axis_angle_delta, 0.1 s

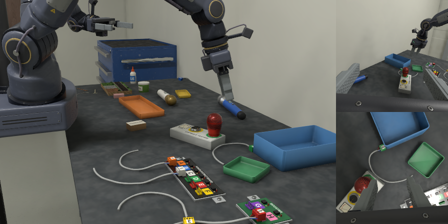R 551 -383 184, 25 -8 -96, -31 -95 0, 50. L 371 132 345, 61 -79 -7, -79 -61 -2, 110. Base. Camera 101 -1179 399, 32 90 -28, 94 -33 -1

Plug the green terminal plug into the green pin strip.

right position: 2.3 0.3 -1.4; rotation: -0.01 0.08 -1.00 15.3
left position: 0.0 0.0 0.0; rotation: -0.30 -0.91 -0.29 0.1
base: 0.0 0.0 0.0
